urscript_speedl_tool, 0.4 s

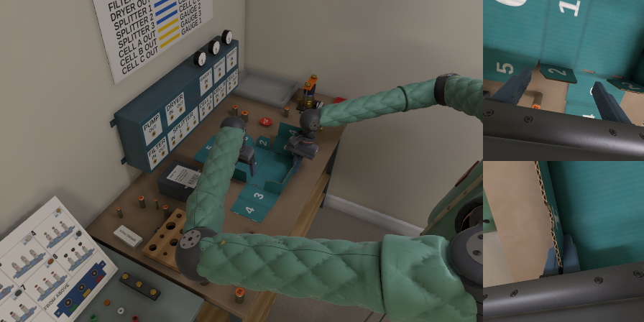R 222 1017 1028, -22 94 -27, -88 -8 47, 3. L 10 958 971, 13 98 13, 88 -5 -48, 92. Camera 1034, 1 69 73, 100 -1 0

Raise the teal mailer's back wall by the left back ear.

speedl(in_tool([0.001, 0.004, 0.003, 0.00, 0.00, 0.00]), a=5) # right
rq_move(255) # right
speedl(in_tool([-0.014, 0.010, 0.077, 0.00, 0.00, 0.00]), a=5) # left
rq_move(41) # left
